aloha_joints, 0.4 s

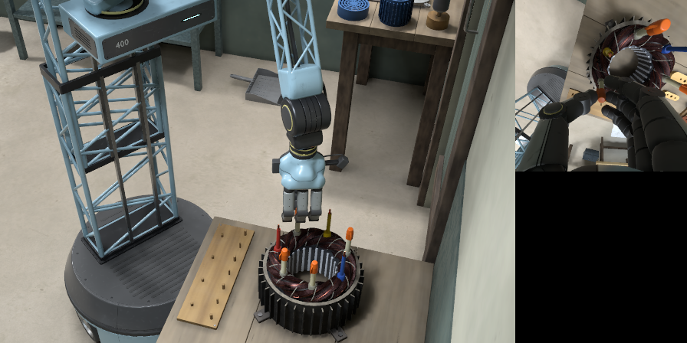R joints -21 51 -19 104 -151 -30 -163, 705 68 1028, 0 -1 -100, 82 -57 0, 11, tips 0 -18 175, 30 14 176, 0 17 178, -30 12 176. Torso joints 763. Base. Camera 1484 -677 2140, -57 46 -68, 62 78 1
[-0.358, 0.887, -0.326, 1.824, -2.632, -0.517, -2.844, 0.07, 0.000, -0.018, 0.175, 0.030, 0.014, 0.176, 0.000, 0.017, 0.178, -0.030, 0.012, 0.176, 0.763, 0.000, 0.000, 0.000]

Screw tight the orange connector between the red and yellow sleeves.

[-0.488, 0.931, -0.502, 1.827, -2.382, -0.584, -2.237, 0.00, 0.000, -0.008, 0.171, 0.030, 0.012, 0.176, 0.000, 0.008, 0.175, -0.030, 0.011, 0.176, 0.763, 0.000, 0.000, 0.000]
